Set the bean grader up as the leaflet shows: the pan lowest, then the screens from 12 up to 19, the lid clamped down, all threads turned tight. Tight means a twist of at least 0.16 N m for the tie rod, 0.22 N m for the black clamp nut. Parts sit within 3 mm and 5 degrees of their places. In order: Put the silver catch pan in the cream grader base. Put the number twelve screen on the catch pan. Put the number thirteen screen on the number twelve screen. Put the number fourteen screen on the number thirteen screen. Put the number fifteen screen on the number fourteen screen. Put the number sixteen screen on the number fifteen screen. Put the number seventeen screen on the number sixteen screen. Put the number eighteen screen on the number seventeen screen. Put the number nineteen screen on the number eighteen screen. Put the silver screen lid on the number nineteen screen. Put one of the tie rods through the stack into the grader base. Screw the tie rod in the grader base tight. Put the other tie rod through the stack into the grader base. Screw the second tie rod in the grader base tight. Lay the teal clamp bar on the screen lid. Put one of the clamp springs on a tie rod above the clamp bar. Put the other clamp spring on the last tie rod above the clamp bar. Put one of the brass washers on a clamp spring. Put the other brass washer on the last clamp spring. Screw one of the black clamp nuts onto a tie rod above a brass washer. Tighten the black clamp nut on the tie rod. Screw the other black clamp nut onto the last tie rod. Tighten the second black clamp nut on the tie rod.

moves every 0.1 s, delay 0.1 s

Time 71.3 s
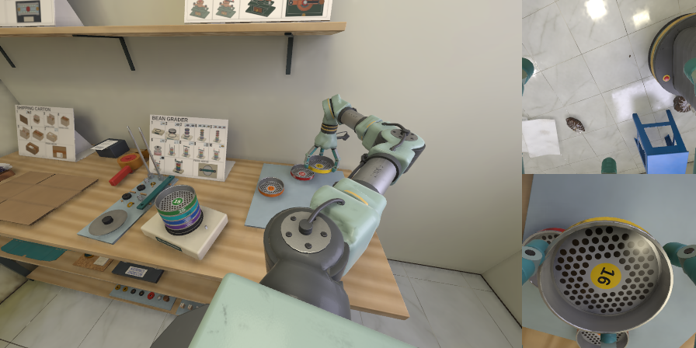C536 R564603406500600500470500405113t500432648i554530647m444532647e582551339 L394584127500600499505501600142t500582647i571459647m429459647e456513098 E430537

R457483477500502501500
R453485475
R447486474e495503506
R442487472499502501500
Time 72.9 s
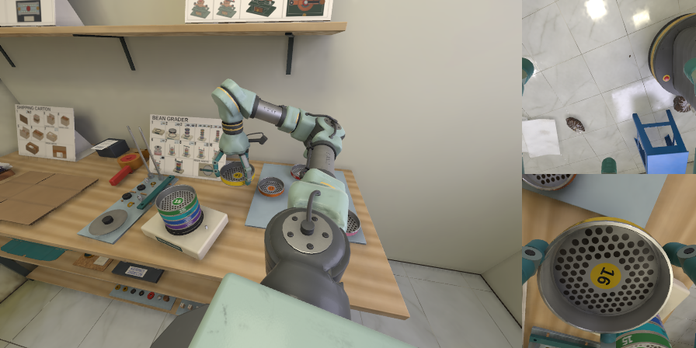C536 R478587367500600501460501408113t500432648i554530647m444531647e547553363 L394584127500600499505501600142t500582647i571459647m429459647e457513098 E430537

R437491470
R438492470499502500500e431495507
R440493471e434490502
R443494473500502501500e440487498
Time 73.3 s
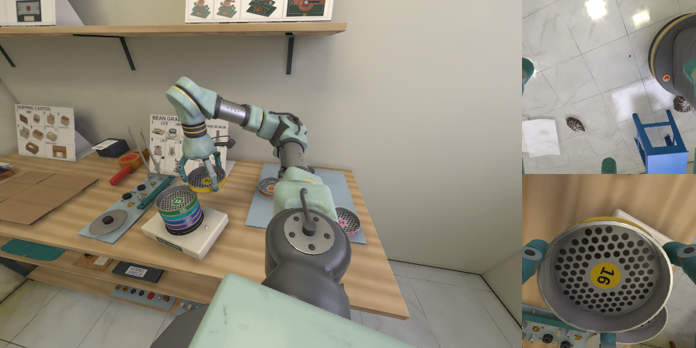C536 R452584355501600500458500409113t500432648i554530647m444531647e515551369 L394584127500600499505501600142t500582647i571459647m429459647e458513098 E430537

R450496476e446490495
R459498480
R472503486
R483507492
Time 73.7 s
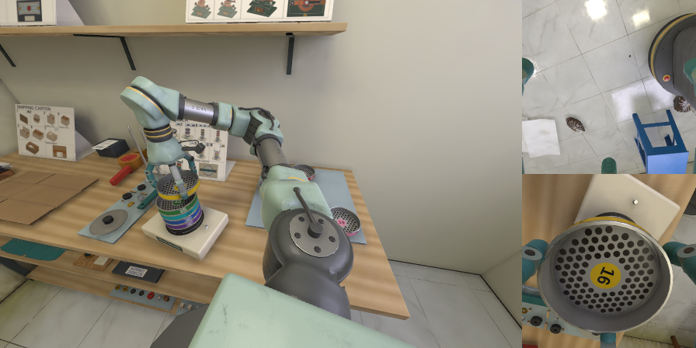C536 R436584348500600500457500410113t500432648i554530647m444531647e499549368 L395584127500600499505501600142t500582647i571459647m429459647e458513098 E430537

R492510496
R498510499
R501506500
R502502500m516488501
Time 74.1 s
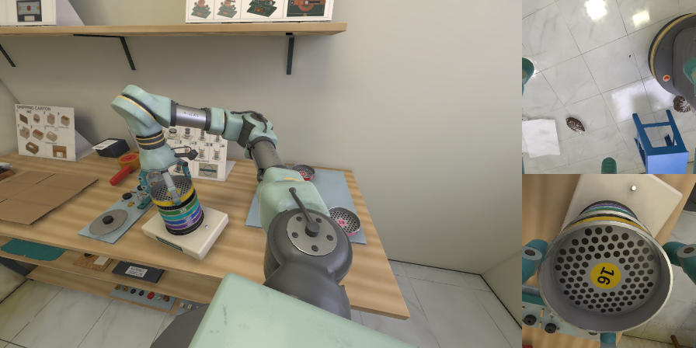C536 R433588347500600500457500410113t500432648i554530647m444531647e497551367 L395584127500600499505501600142t500582647i571459647m429459647e458513098 E430537

hold
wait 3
R502499501
hold
hold
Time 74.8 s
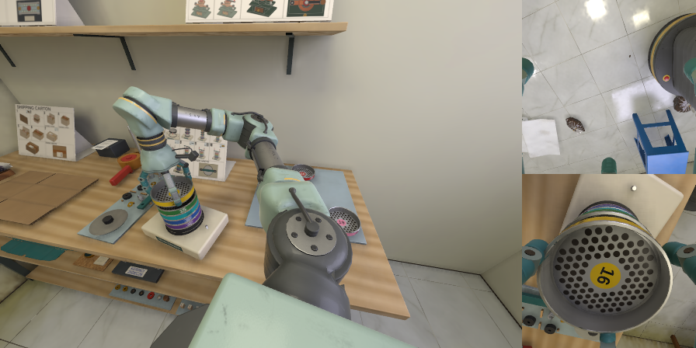C536 R434588347500600500457500410113t500432648i554530647m444531647e497551367 L395584127500600499505501600142t500582647i571459647m429459647e458513098 E430537

hold
R501503499
R502507498
R502509498
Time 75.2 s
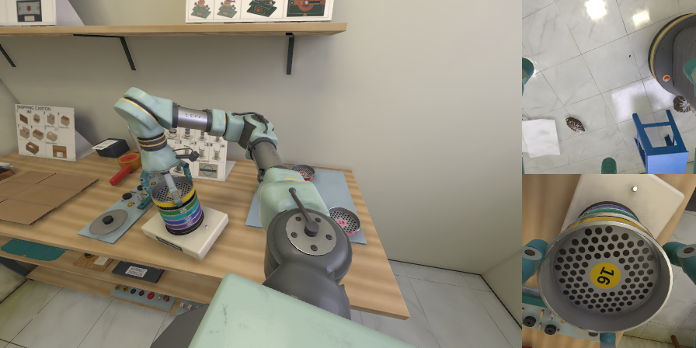C536 R434590347500600500457500410113t500432648i554530647m444531647e498552367 L395584127500600499505501600142t500582647i571459647m429459647e458513098 E430537

R501508499
R501505500
hold
hold
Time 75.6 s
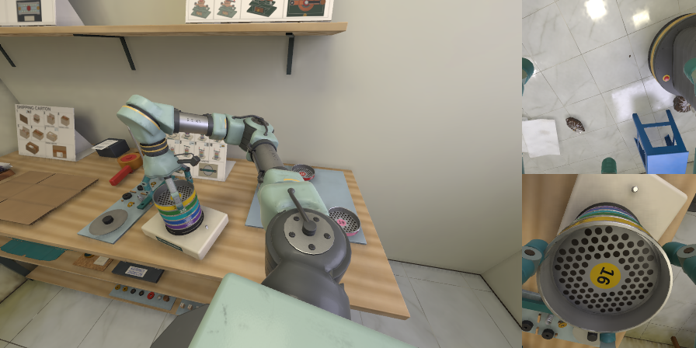C536 R434592347500600500457500410113t500432648i554530647m443531647e498554368 L395584127500600500505500600142t500582647i571459647m429459647e458513098 E430537

R501499500500501500500t500509501i489493501m512491501
Rt500503501i496497501m504497501
R501498500t500499500i501500500m499501500
R501496500t500498500i502501500m498501500
R501490500t500497500i503502500m497502500
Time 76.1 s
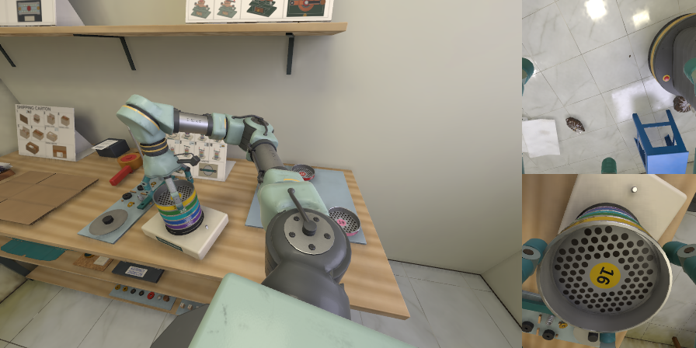C536 R434592347500600500456500410117t500430647i555530647m442532647e498553367 L395584127500600499505501600142t500582647i571459647m429459647e458513098 E430537

R502482501t500496500i503502500m497502500
R508473504t500494500i510506500m493505500
R517469510t500496499
R532470521i506505499m496504499e531479503
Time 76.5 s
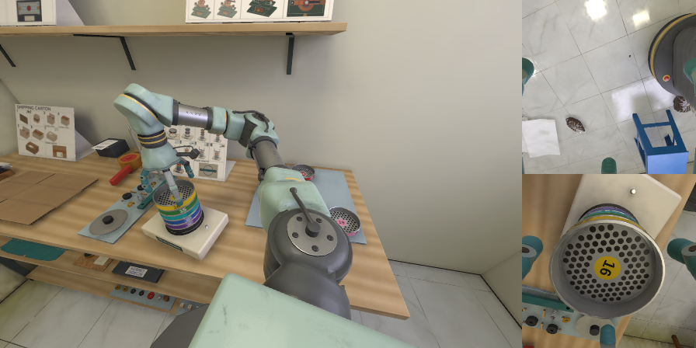C536 R436584348500600500456500410133t500424647i564535647m435536647e500549368 L395584127500600499505500600142t500582647i571459647m429459647e458513098 E430537

R546476530
R557484537
R561493539i501501500
R561502540t500501500
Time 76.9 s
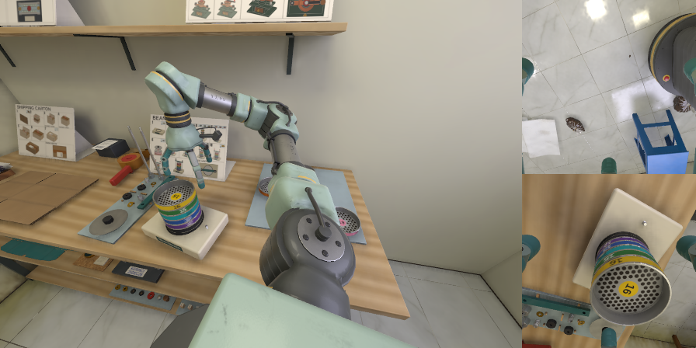C536 R452577358499600500456500410136t500423646i565538647m434538647e513545369 L395584127500600500505500600142t500582647i571459647m429459647e458513098 E430537

R560510539
R559518538
R557524537
R555530536
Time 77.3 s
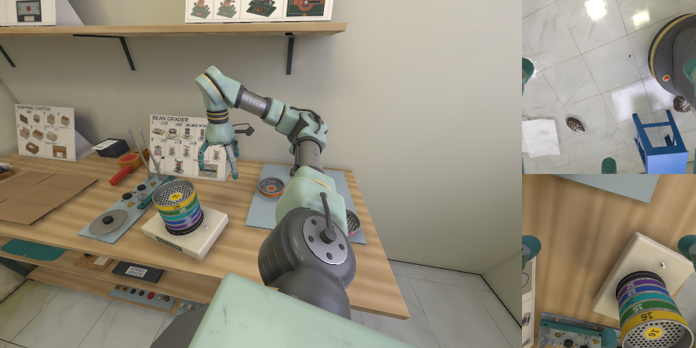C536 R473582372499600500456499410136t500424646i566538647m434538646e535550367 L394584127500600499505501600142t500582647i571459647m429459647e457513098 E430537

R554534535
R553537534
R552538533
R550540532e532516483
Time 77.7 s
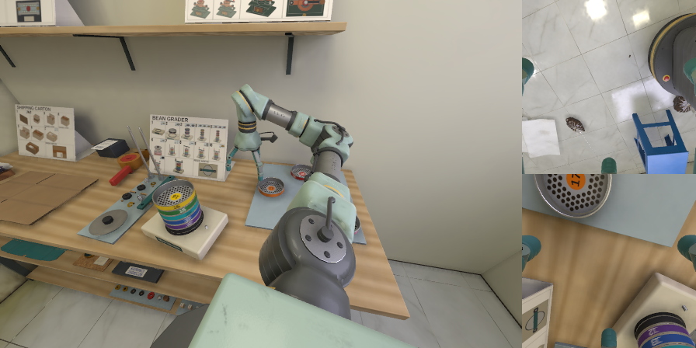C536 R492595385499600500456499410136t500424646i566538647m434538646e552557361 L394584127500600499505501600142t500582647i571459647m429459647e457513098 E430537

R547541530e527518484
R540541526
R533539521
R523533514
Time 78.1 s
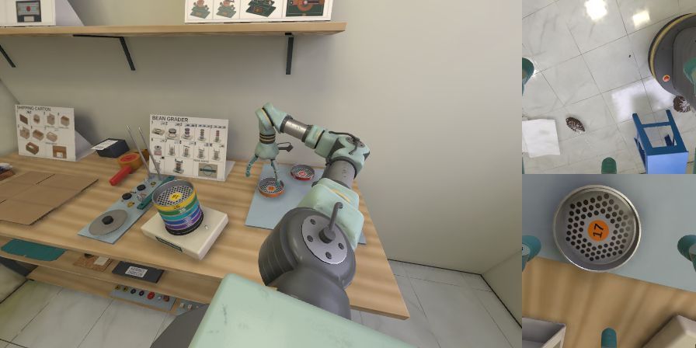C536 R508610396499600499456499410136t500424646i566538647m434538646e563563355 L394584127500600499505501600142t500582647i571459647m429459647e457513098 E430537

R514527508
R506519503
R502513500
R501506499
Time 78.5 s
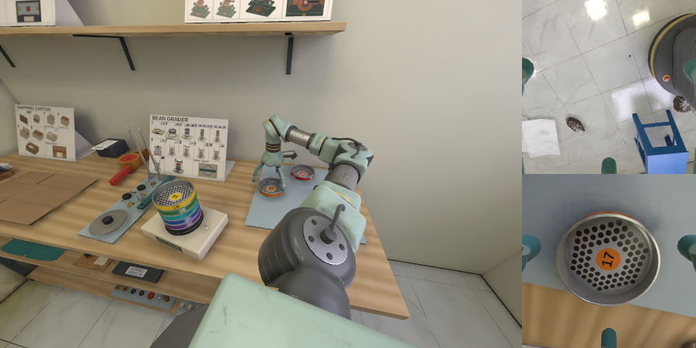C536 R513621399500600500456500410136t500424646i566538647m434538646e566567353 L394584127500600499505501600142t500582647i571459647m429459647e457513098 E430537

R501502499
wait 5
R500498499
hold
hold
R500508499
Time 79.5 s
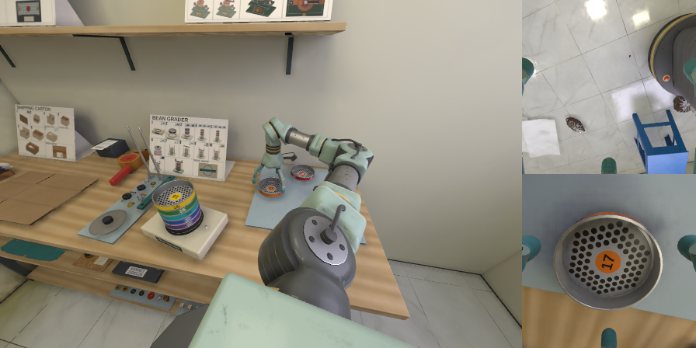C536 R513621399500600500456500410136t500424646i566538647m434538646e566567353 L394584127500600499505501600142t500582647i571459647m429459647e457513098 E430537

R501516499
R501520500e499509499
R501517500
R501511500
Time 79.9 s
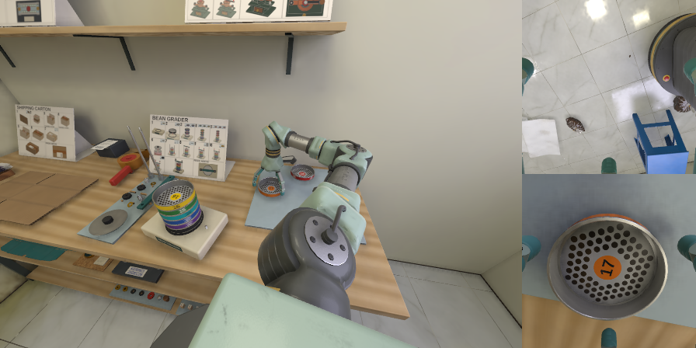C536 R513626399500600500456500410136t500424646i566538647m434538646e566568353 L394584127500600499505501600142t500582647i571459647m429459647e457513098 E430537

hold
hold
R500498499
hold
Rt500504500i497498500m504498500
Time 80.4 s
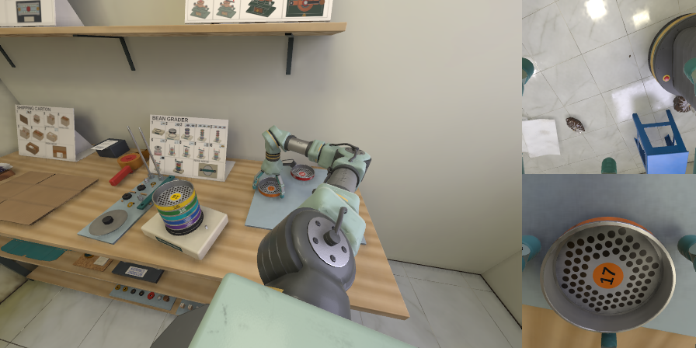C536 R513629399500600500456500410136t500424646i566538647m434538646e566570352 L394584127500600499505501600142t500582647i571459647m429459647e457513098 E430537

Rt500512500i490494500m511494500
Ri490494500
Rt500509500i490494500m509495500
Rt500496500i501500500m501500500
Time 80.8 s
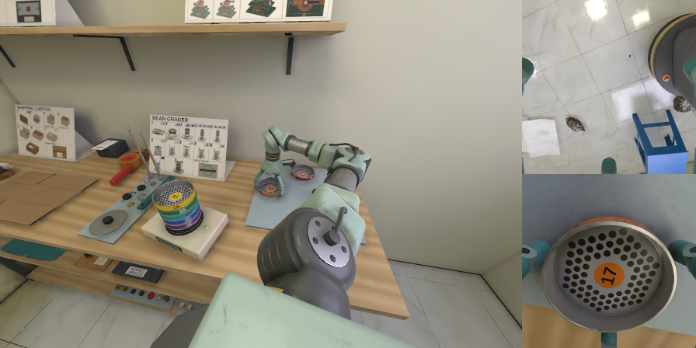C536 R513629399500600500456500410116t500434646i558533647m443533646e566570352 L394584127500600499505501600142t500582647i571459647m429459647e457513098 E430537

Rt500498501i494496501m507496501
Rt500505502i486492501m514492501
Rt500512502i480489501m520489501
R501498499
R501493499m517491500
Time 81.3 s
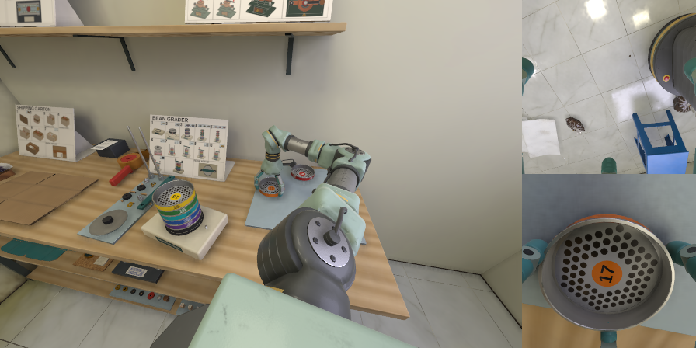C536 R513629399500600500456500410113t500432647i556532647m446531647e566570352 L394584127500600499505501600142t500582647i571459647m429459647e457513098 E430537

R501486499
R500476499
R498467497
R489458492
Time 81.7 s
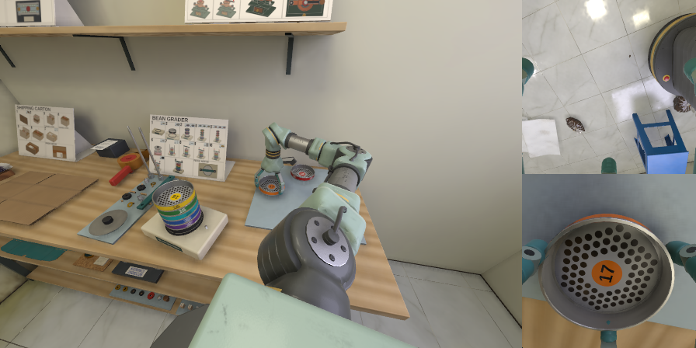C536 R513625399500600500456500410113t500432647i556531647m446530647e566568352 L394584127500600499505501600142t500582647i571459647m429459647e457513097 E430537

R480453485e489487509
R469451479e483488512
R463451474
R458452471
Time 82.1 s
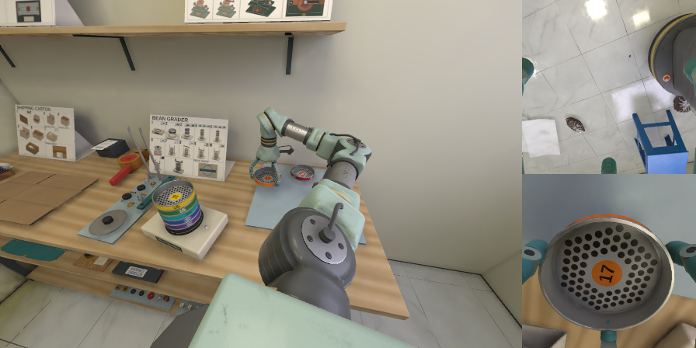C536 R505608394499600500456500410113t500432647i556531647m446530647e561562356 L394584127500600499505501600142t500582647i571459647m429459647e457513098 E430537

R456454468
R454455467
R453456467
R452459467
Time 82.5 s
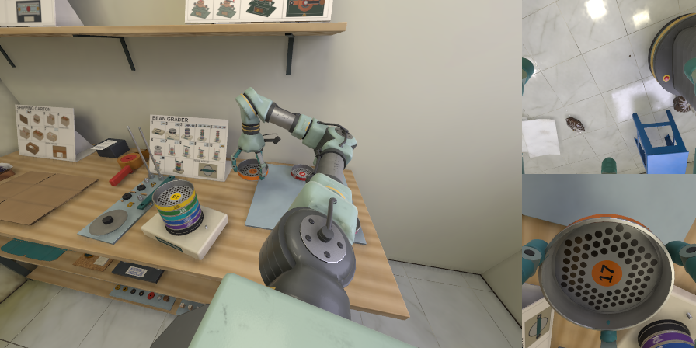C536 R489591383500600501456500410113t500432647i556531647m446530647e549556362 L394584127500600499505501600142t500582647i571459647m429459647e457513098 E430537

R451461467
R448465465
R447469464e444475509
R445475462e446470505
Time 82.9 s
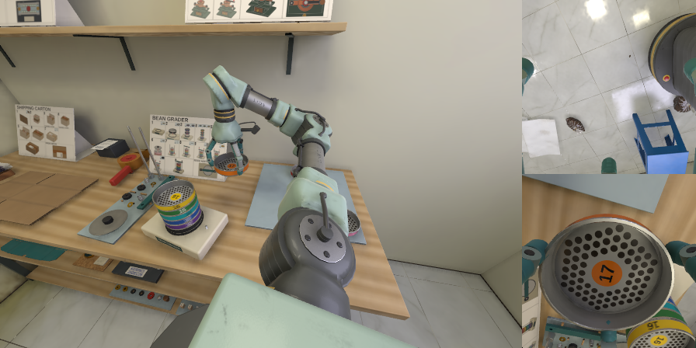C536 R473579372500600500456500410113t500432647i556531647m446530647e536551367 L394584127500600499505501600142t500582647i571459647m429459647e457513098 E430537

R444481462e446470501
R444489461e444479499
R445497461
R450506465
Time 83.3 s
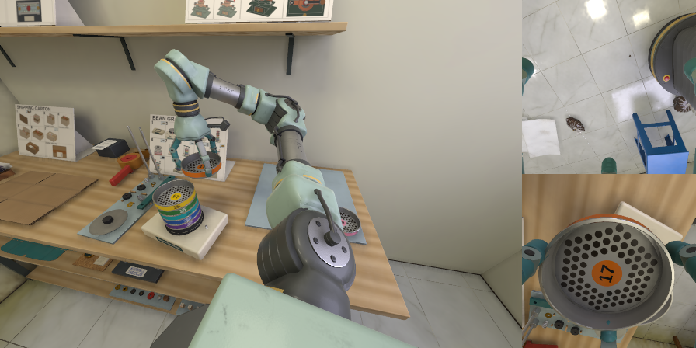C536 R449572357500600501456501410113t500432647i556531647m446530647e510540368 L395584127500600499505501600142t500582647i571459647m429459647e458513098 E430537

R457513471
R471519480i483490501
R484521488
R495519495
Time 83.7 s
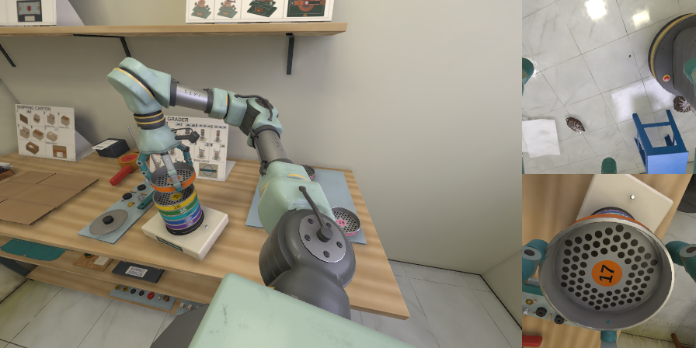C536 R435578347500600500456501410113t500432647i556531647m446530647e498542367 L395584127500600499505500600142t500582647i571459647m429459647e458513098 E430537

R499514499
R501507500
hold
hold
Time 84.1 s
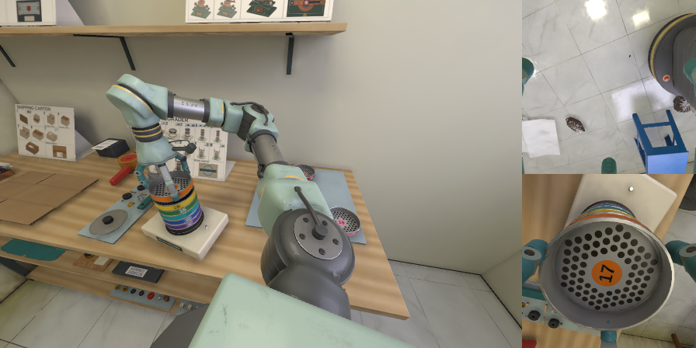C536 R433583347500600500456500410113t500432647i556531647m446530647e497545367 L395584127500600499505501600142t500582647i571459647m429459647e458513098 E430537

hold
hold
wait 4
R501503501
R501507502
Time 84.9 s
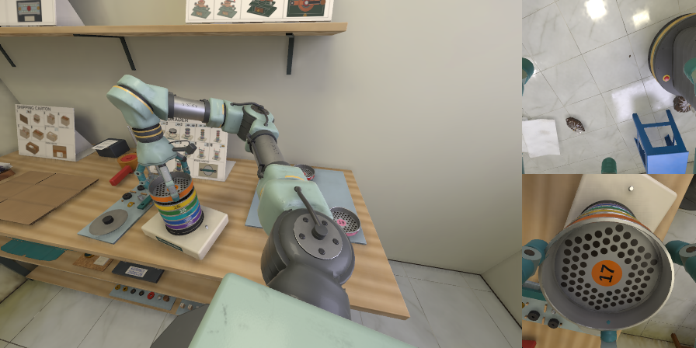C536 R434583347500600500456500410113t500432647i556531647m446530647e498545367 L395584127500600499505501600142t500582647i571459647m429459647e458513098 E430537

R501510501
R501508500i483490501m516490500
R501505500
hold
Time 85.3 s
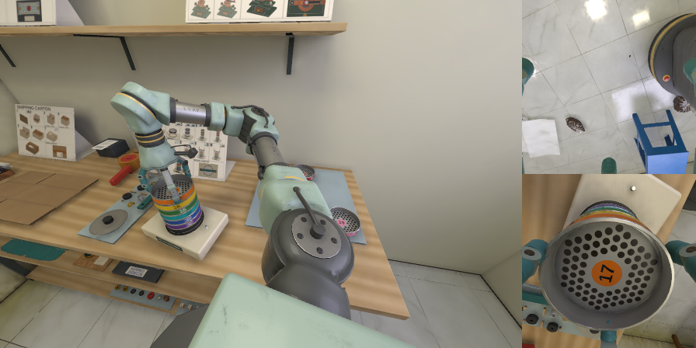C536 R433586347500600500456500410113t500432647i556531647m446530647e498547367 L395584127500600499505501600142t500582647i571459647m429459647e458513098 E430537

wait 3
Rt500506501i491495501m508495501
R501499500t500499500i500500501m500500501
Rt500498500i501501500m499501500
R501497500t500497500i502501500m498501500
R501490500t500497500i503502500m497502500
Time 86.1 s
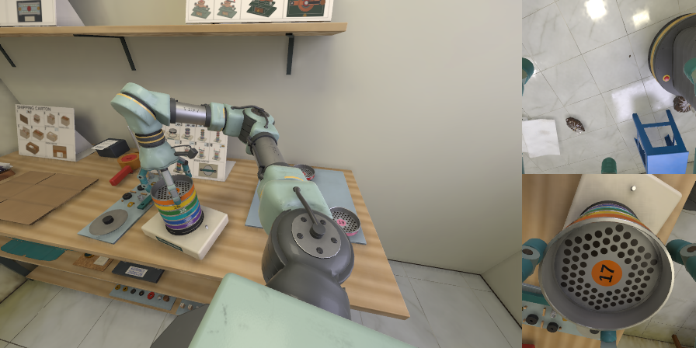C536 R433586347500600500456500410118t500429647i558532647m445531647e498547367 L395584127500600499505501600142t500582647i571459647m429459647e458513098 E430537

R502481501t500494500i507504500m491505500
R508472505i507505500m491506500
R518468511t500497499m493505499
R535473523
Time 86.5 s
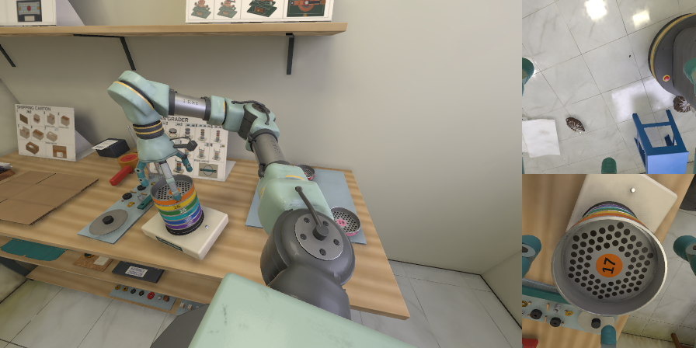C536 R435579348500600500456500410133t500424647i565537647m436536647e498544367 L395584127500600499505501600142t500582647i571459647m429459647e458513098 E430537

R549482533
R559493540
R562502542i500500499
R562511542
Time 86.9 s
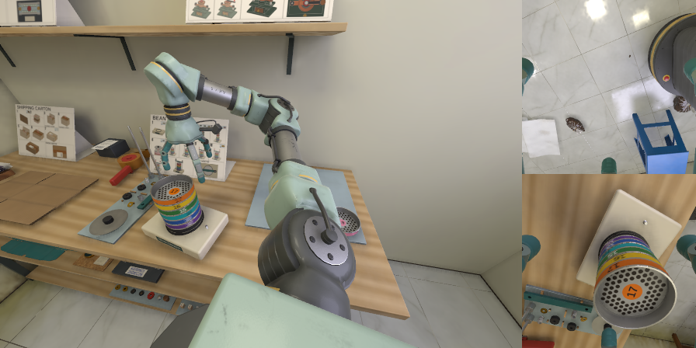C536 R455574362499600500456500410136t500424646i566538647m434538647e519543368 L395584127500600500505500600142t500582647i571459647m429459647e458513098 E430537

R561517541
R560523539500500499500
R559527538t500501500
R558530537
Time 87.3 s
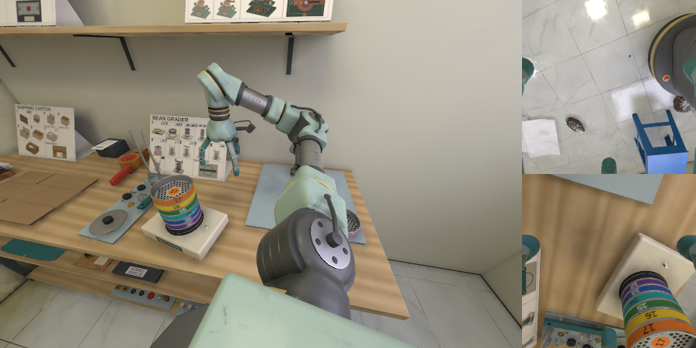C536 R476582376499600499456499410136t500424646i566538646m434538647e540552366 L394584127500600499505501600142t500582647i571459647m429459647e457513098 E430537

R558530537
R559529538e543515484
R559527538e541505482
R560525538e537497482
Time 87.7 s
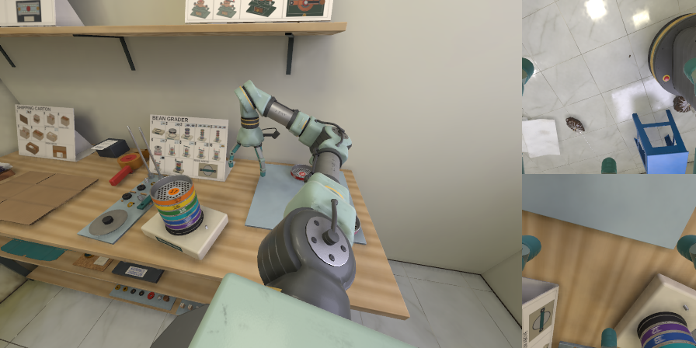C536 R498593390500600499456499410135t500424646i566538646m434538647e556559359 L394584127500600499505501600142t500582647i571459647m429459647e457513097 E430537

R560524538
R559523538
R558523538
R555522536
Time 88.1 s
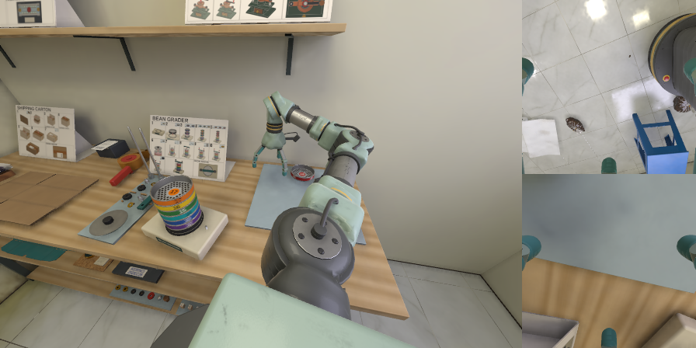C536 R516602403500600499456499410135t500424646i566538646m434538647e564558355 L394585127500600499505501600142t500582647i571459647m429459647e457513098 E430537

R551520533
R546518529
R542516526e498503502
R538515524e495505503
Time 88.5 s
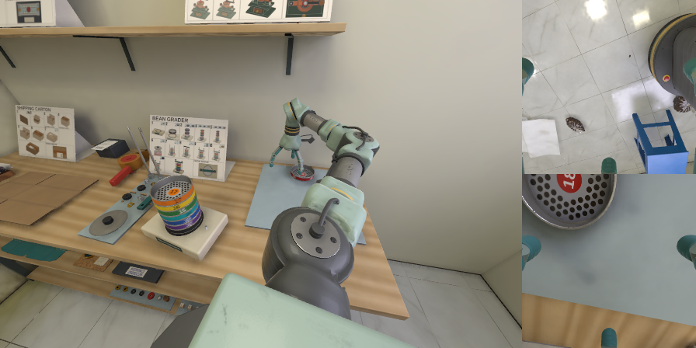C536 R534610415499600499456499410135t500424646i566538646m434538647e566559353 L394585127500600499505501600142t500582647i571459647m429459647e457513097 E430537

R535514522
R531512520
R528511518501499499500
R525511515
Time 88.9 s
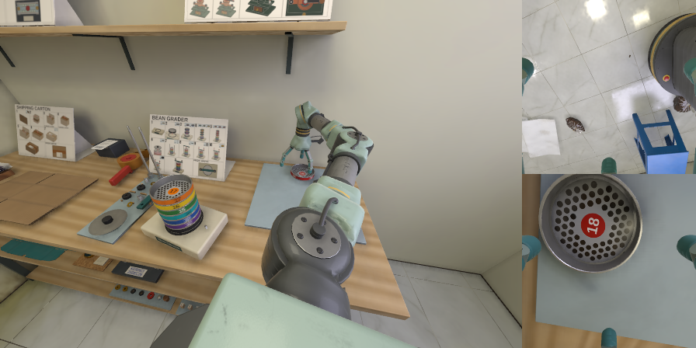C536 R547614423499600499456499410135t500424646i566538646m434538647e564559355 L394584127500600499505501600142t500582647i571459647m429459647e457513098 E430537

R521510512
R516510509
R510509506
R505508503
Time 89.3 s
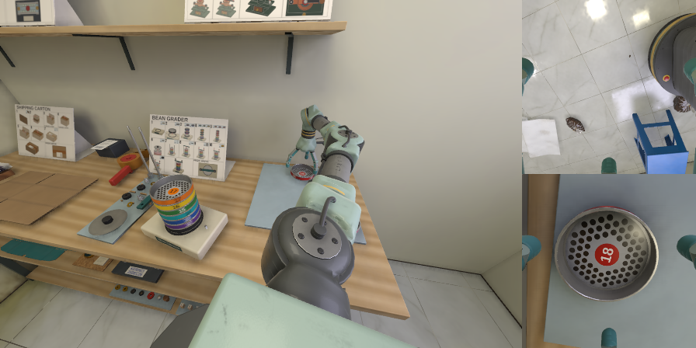C536 R554619428500600500457500410135t500424646i566538646m434538647e559559358 L394584127500600499505501600142t500582647i571459647m429459647e457513098 E430537

R503506500
hold
R501500499
hold
